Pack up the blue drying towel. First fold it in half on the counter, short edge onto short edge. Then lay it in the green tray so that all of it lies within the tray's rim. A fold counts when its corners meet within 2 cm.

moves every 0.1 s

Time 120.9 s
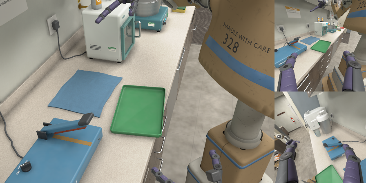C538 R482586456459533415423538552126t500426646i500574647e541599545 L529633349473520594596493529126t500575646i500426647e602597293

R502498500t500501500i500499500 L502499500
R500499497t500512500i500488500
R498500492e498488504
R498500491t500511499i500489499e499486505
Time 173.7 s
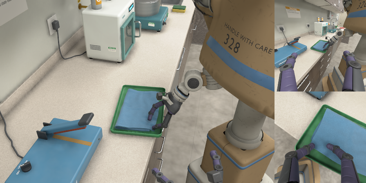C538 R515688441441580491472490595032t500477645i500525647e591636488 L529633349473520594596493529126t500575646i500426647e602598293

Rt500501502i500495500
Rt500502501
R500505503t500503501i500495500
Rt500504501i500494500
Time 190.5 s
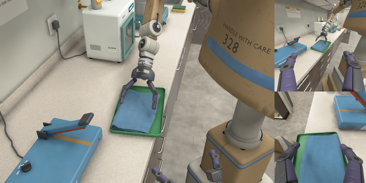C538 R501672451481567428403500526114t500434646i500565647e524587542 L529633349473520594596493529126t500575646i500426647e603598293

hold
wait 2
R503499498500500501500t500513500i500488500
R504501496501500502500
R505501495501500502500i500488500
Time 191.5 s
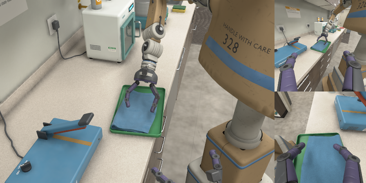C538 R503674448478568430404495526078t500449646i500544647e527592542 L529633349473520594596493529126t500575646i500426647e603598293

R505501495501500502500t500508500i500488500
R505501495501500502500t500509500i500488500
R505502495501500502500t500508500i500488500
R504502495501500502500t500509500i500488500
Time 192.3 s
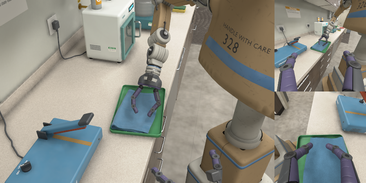C538 R506676443474568432404489527033t500473647i500523647e531600541 L529633349473520594596493529126t500575646i500426647e603598293

R505501495501500502500t500511496i500481493
R504501495501500502500t500504499i500495499
R504501495501500502500t500512497i500489496
R504502496501500503500t500499502i500510504
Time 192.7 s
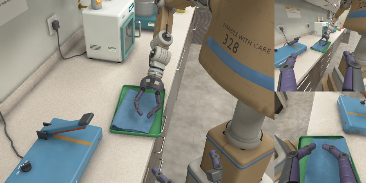C538 R507677441472568433404486526014t500481644i500512644e534604540 L529633349473520594596493529126t500575646i500426647e603598293

R505501495
R505502495501500502500
R504502495501500502500i500504501
R504502495501500502500
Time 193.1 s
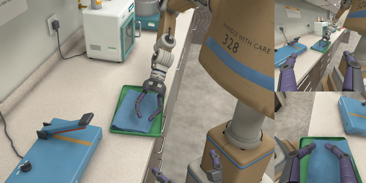C538 R508679439470568433405483526024t500479646i500520647e536608538 L529633349473520594596493529126t500575646i500426647e603598293

R505501496501500502500
R505501495500500502500
R504502496501500502500
R504502496501500503500
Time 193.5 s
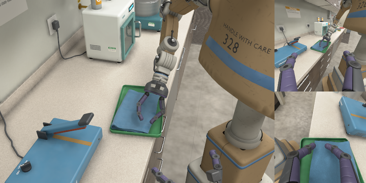C538 R510680437468568434405480526025t500479646i500520647e539612537 L529633349473520594596493529126t500575646i500426647e602598293

R504501495
R505501495501500502500
R505501496501500502500
R503501497
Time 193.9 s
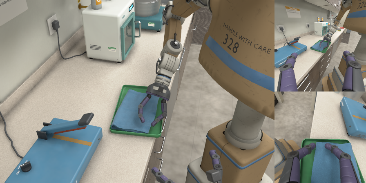C538 R511681435466568435406477525025t500479646i500520647e542615535 L529633349473520594596493529126t500575646i500426647e602598293

hold
R501499500
hold
hold
R501503501
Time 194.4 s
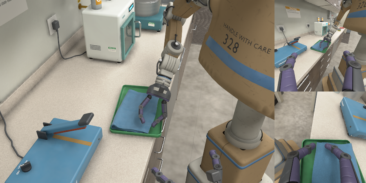C538 R511681435465568435406476525025t500479646i500520647e543616535 L529633349473520594596493529126t500575646i500426647e602598293

R501507501
R501510500
R501510500
R501509500
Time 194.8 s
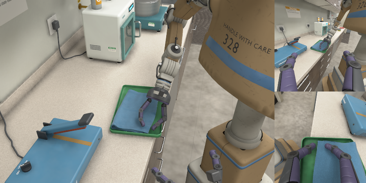C538 R511686435465568435406476525025t500479646i500520647e544618534 L529633349473520594596493529126t500575646i500426647e602598293

R501509501
R501505501
hold
hold
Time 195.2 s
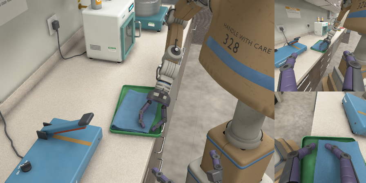C538 R511687434466567435406477525024t500480646i500520647e545619533 L529633349473520594596493529126t500575646i500426647e602598293

R500500501500501498500t500498501
R500499502500501497500
R498499502500500498500t500497501
R497499501
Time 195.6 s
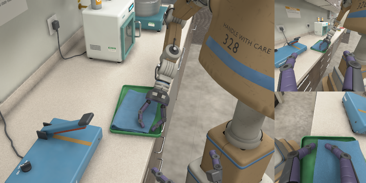C538 R511687435467568434406480526025t500478646i500520647e543618533 L529633349473520594596493529126t500575646i500426647e602598293

R497499502
R496499502
R496499502
R496499501
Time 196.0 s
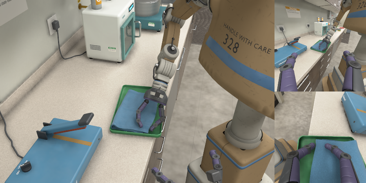C538 R509687435467568435406480526026t500477646i500520647e542617533 L529633349473520594596493529126t500575646i500426647e602598293

R497499501t500501500
R497499502
R497499502
R497499501
